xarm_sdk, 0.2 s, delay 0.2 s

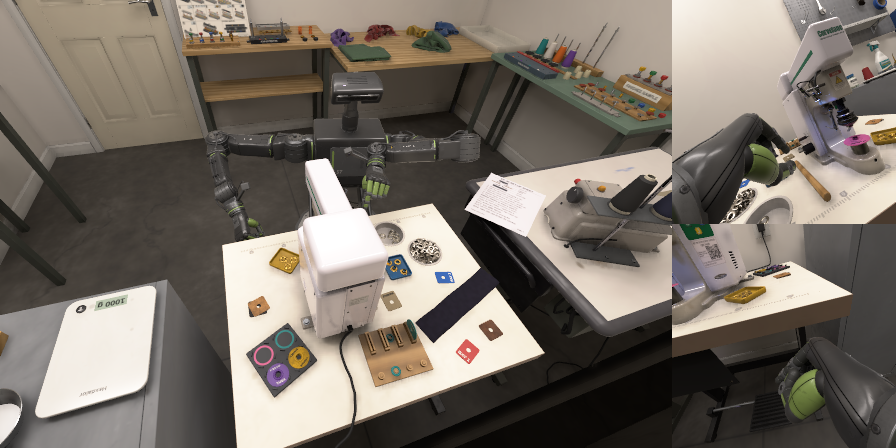R 414 -336 670, 16 73 -67, 98 -21 1, 0, tips 21 44 80, 17 48 124, 6 44 74, -10 40 66, -22 39 60. L 446 -2 866, 71 -29 -64, -68 -3 -73, 4, tips 15 -33 125, 16 -61 126, 6 -44 74, -10 -40 66, -22 -39 60. Base. Camera 1119 -181 1515, -67 9 -73, 9 100 4
right.set_servo_cartesian([414.4, -336.1, 669.7, 179.4, -48.1, 78.4])
right.set_gripper_position(0)
right.move_thumb(21.0, 44.3, 80.2)
right.move_index(17.2, 47.6, 124.5)
right.move_middle(6.0, 43.6, 74.4)
right.move_ring(-10.1, 40.3, 66.3)
right.move_little(-22.4, 38.6, 59.6)
left.set_servo_cartesian([445.8, -1.6, 866.4, -131.4, -13.0, -101.4])
left.set_gripper_position(37)
left.move_thumb(15.4, -33.1, 124.7)
left.move_index(15.9, -60.6, 125.9)
left.move_middle(6.5, -43.8, 74.0)
left.move_ring(-9.8, -40.1, 65.6)
left.move_little(-21.6, -39.1, 59.5)
base.move(0.0, 0.0, 0.0)

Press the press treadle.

right.set_servo_cartesian([407.5, -316.7, 573.4, 178.7, -34.4, 83.1])
right.move_thumb(20.5, 44.3, 80.4)
right.move_index(17.3, 46.8, 124.0)
right.move_middle(6.1, 43.3, 75.3)
right.move_little(-22.4, 38.6, 59.5)
left.set_servo_cartesian([445.8, -1.7, 866.6, -131.4, -13.0, -101.4])
left.move_index(15.9, -60.9, 126.0)
left.move_middle(6.5, -43.8, 74.1)
left.move_ring(-9.8, -40.1, 65.7)
left.move_little(-21.4, -39.1, 59.6)
base.move(0.1, 0.1, 0.0)
